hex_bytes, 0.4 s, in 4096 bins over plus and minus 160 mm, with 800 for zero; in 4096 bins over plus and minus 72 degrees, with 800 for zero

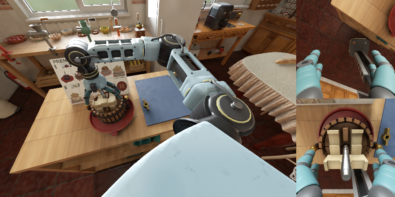R -217 379 303, 0 100 -1, 97 0 25, 112, tips 19 -75 126, 19 75 126, -19 74 127, -19 -74 127. L -412 239 -91, 0 100 0, 72 0 69, 112, tips 19 66 131, 19 -66 131, -19 -66 131, -19 66 131. Base. Head -44 52. Camera 584, 0 79 61, 100 0 0

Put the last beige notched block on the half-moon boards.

A5C8D97678088107FF00080082F82D8007B18238007B182B80084A82C7FC7FA800800800800000800800800800800800800800800800800800800800800800800
